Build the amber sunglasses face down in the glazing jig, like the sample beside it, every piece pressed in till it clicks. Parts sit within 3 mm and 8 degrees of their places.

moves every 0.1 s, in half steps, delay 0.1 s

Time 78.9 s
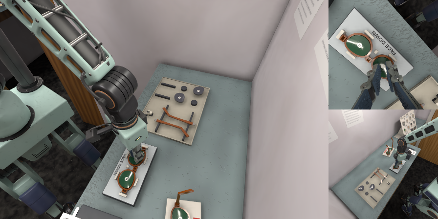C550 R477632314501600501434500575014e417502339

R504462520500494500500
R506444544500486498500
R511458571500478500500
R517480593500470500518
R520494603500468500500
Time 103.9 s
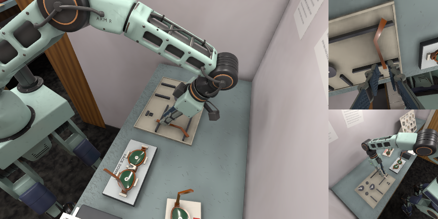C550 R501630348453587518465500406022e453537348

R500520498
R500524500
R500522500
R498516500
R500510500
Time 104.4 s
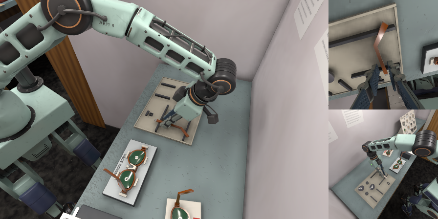C550 R501634347453587518465500406022e454539348

R500504500
R500502500
hold
R500500500500500500478
hold
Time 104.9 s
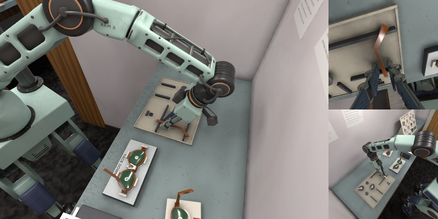C550 R501636347453587518465500406022e455539348

hold
hold
hold
hold
hold
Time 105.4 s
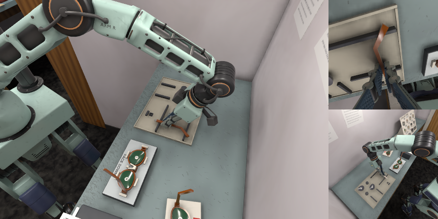C550 R501636347453587518465500406007e455539348

hold
R500488500
R500476500498502500500
R500466500490506501500
R500462498478512502500
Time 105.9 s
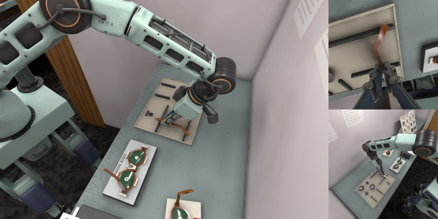C550 R501632347453587517463499407007e454538348

R498466498472516501500
R498474496470518501500
R497480494468518501500
R497480494468518499500
R493480493468518497500
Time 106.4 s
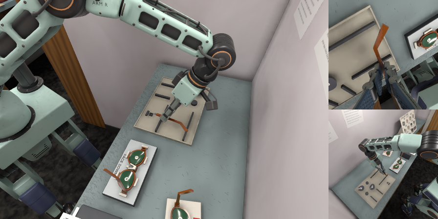C550 R500624346455589498448472419007e449533357

R493480491468520497500
R493482491470520497500
R493484489469518495500
R489486487469518493500
R489488487469518493500
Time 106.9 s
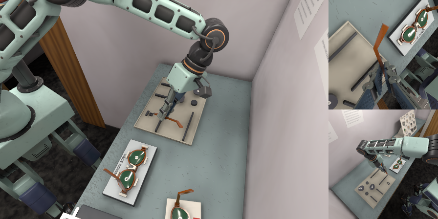C550 R498619343458588480433455442007e444531365

R489490485469518493500
R488490483467518493500
R486492483469518491500e482504540
R487494485469518489500
R487496485469516489500
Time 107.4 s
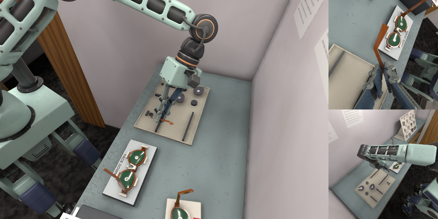C550 R495616339460584464421448466007e440531373

R486498483469516489500
R484498481471516487500
R486498481470516485500
R486500483470516485500
R486500483468516485500
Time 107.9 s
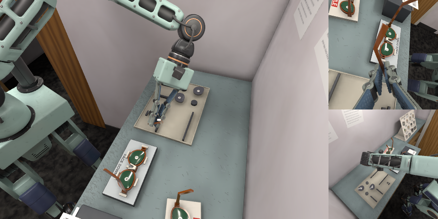C550 R491616334464576447412454494007e435532382

R486500483470514485500
R486500483470514483500
R484502483470514481500
R487502485472512480500
R486502483472512480500
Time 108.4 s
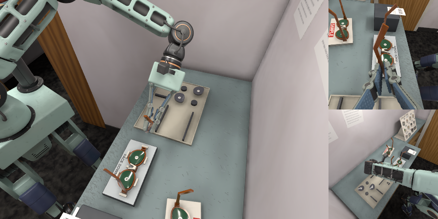C550 R488616330468565431406471517007e430538392

R486504483472512480500
R486508483472510480500
R486510483472510480500
R487518485479506486500
R491524489487504491500
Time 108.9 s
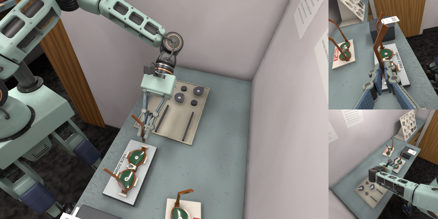C550 R484619325472551419405497531007e425549403

R495518494
R498510498
R500504500
hold
hold
hold
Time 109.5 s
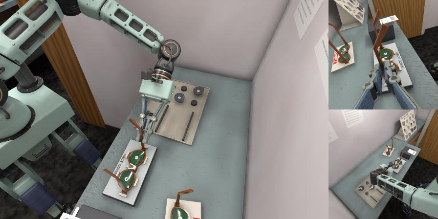C550 R483621324472550418405499532007e426551404

R500504500500502498500
R500508498
R500508498
R500506498
R500506500
R500508500
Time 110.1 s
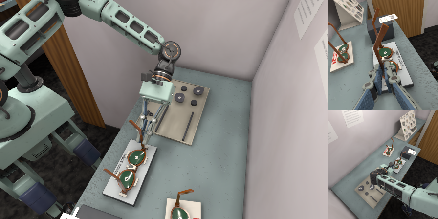C550 R483623324471550418406500533007e426552404

R500510500
R500508500
hold
hold
hold
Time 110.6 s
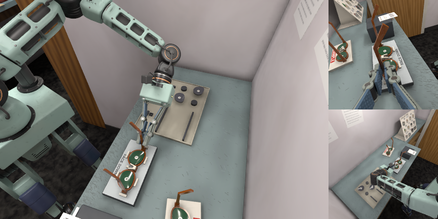C550 R483625324471550418406500533007e427553404

R500508500
R500516500
R500518500
R500522500
R500522500
hold
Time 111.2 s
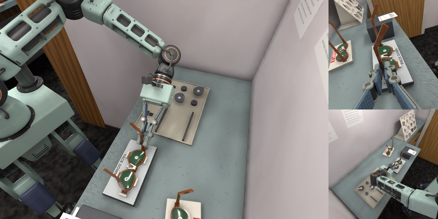C550 R483625324471549417406500533007e427554404

hold
R500512498e496506504
R500504498e496500502
R500502500
R500500500502500500515
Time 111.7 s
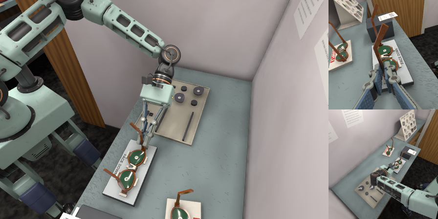C550 R483625324471549418406500533007e427555405

hold
hold
hold
hold
hold
R508488519
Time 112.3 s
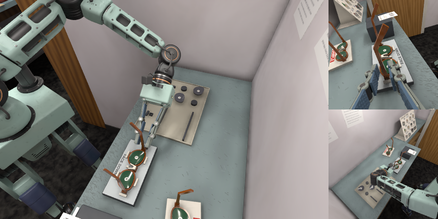C550 R483625324471550418406500533022e427554405

R514474539500500500538
R519458554
R521444558
R516434547
R511434527
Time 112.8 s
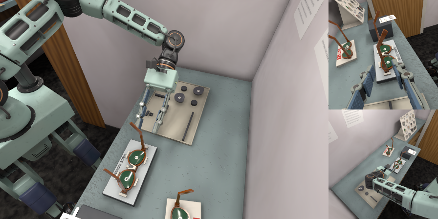C550 R487617334472550418406500533049e425552405

R505444516
R503460510
R502478504498500500500
hold
hold
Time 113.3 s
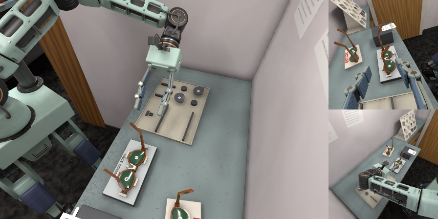C550 R488604339472550418406500533060e424547403

hold
hold
hold
hold
hold
